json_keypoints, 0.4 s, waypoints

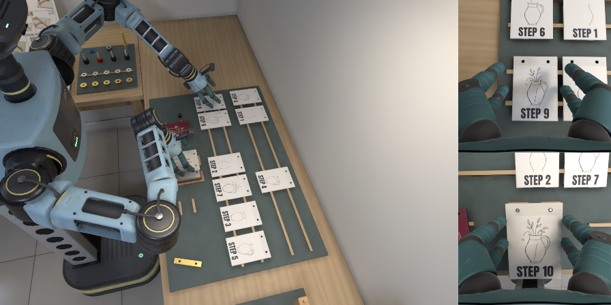R 406 -46 882, 39 -1 -92, -2 -100 0, 74, tips 19 -45 131, 19 45 131, -19 47 131, -19 -47 131. L 561 257 862, 57 0 -82, 0 -100 0, 80, tips 19 48 131, 19 -48 131, -19 -48 131, -19 48 131. Base. Camera 384 -607 1711, 17 55 -82, 97 -23 5
{"right": {"points": [359.1, -45.2, 992.7, 406.8, 0.8, 882.1, 405.1, -93.5, 882.4], "thumb": [18.6, -45.4, 131.2], "index": [18.6, 45.1, 131.4], "middle": [-18.6, 47.1, 130.9], "ring": [-18.6, -47.3, 130.9]}, "left": {"points": [492.5, 257.7, 960.5, 560.9, 207.3, 862.0, 561.2, 307.5, 862.0], "thumb": [18.6, 48.3, 130.8], "index": [18.6, -48.1, 131.2], "middle": [-18.6, -48.2, 131.2], "ring": [-18.6, 48.1, 131.2]}, "base": [0.0, 0.0, 0.000]}

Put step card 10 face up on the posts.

{"right": {"points": [359.1, -44.9, 950.3, 407.0, 1.4, 839.8, 405.2, -93.3, 839.9], "thumb": [18.6, -45.6, 131.1], "index": [18.6, 45.5, 131.4], "middle": [-18.6, 20.1, 129.0], "ring": [-18.6, -22.1, 128.9]}, "left": {"points": [492.6, 257.6, 960.4, 561.0, 207.3, 861.9, 561.4, 307.6, 861.9], "index": [18.6, -48.4, 130.7], "middle": [-18.6, -48.7, 130.9], "ring": [-18.6, 48.7, 130.9]}, "base": [-0.2, -0.2, 0.000]}
